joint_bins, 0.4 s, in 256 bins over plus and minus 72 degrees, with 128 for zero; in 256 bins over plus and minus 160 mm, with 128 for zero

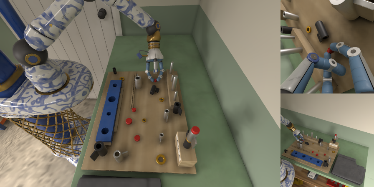R joints -37 53 -17 82 -30 65 -53, 566 64 894, 6 -69 -72, -6 72 -69, 24, tips 0 28 103, 13 8 148, -13 9 147. Torso joints 536. Base. Camera 532 -466 1402, -6 64 -76, 100 4 -4

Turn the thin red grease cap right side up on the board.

140 119 137 133 138 118 117 16 128 128 128 128 128 128 128 128 128 128 128 128 128
